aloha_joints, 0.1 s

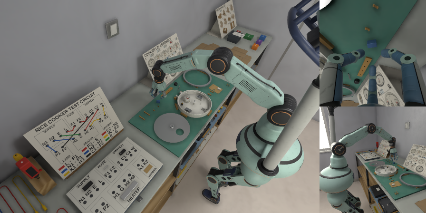R joints -11 53 63 -12 55 24, 637 93 80, 8 -13 -99, 99 -11 9, 41, tips 0 -28 146, 25 15 146, -25 14 146. Torso joints 283. Base. Camera 98 824 967, 39 -55 -74, -79 -62 4
[-0.196, 0.917, 1.100, -0.209, 0.956, 0.427, 0.29, 0.000, -0.028, 0.146, 0.025, 0.015, 0.146, -0.025, 0.014, 0.146, 0.283, 0.000, 0.000, 0.000]

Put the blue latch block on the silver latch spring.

[-0.185, 0.930, 1.076, -0.173, 0.976, 0.794, 0.29, 0.000, -0.029, 0.146, 0.026, 0.015, 0.146, -0.025, 0.014, 0.146, 0.283, 0.000, 0.000, 0.000]
